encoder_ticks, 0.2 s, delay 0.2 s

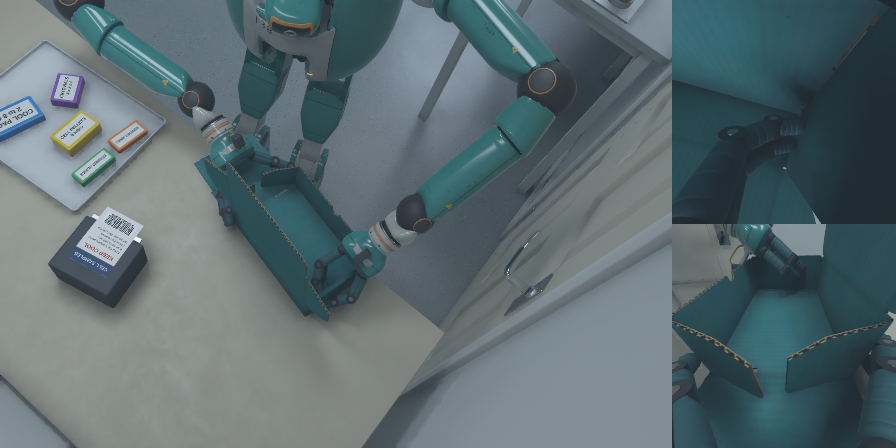R joints 57 41 -72 109 4 -22 144, 453 91 877, 45 82 -34, 88 -47 3, 126, tips 0 -91 135, 12 89 139, -12 85 139. L joints 92 75 -113 97 63 2 -41, 591 259 888, 62 -48 -62, 46 87 -21, 7, tips 0 33 148, 12 12 131, -12 6 136. Torso joints 474. Base. Camera 992 248 1963, -45 0 -89, -34 93 17
2698,2511,1224,3287,2095,1803,3687,126,0,-91,135,12,89,139,-12,85,139,3100,2897,757,3147,2765,2067,1580,7,0,33,148,12,12,131,-12,6,136,474,0,0,2048

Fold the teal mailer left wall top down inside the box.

2703,2512,1224,3289,2097,1802,3686,126,0,-88,137,12,84,143,-12,86,139,3235,2840,534,3105,2787,2226,1638,0,0,25,147,12,22,122,-12,12,132,473,0,0,2048
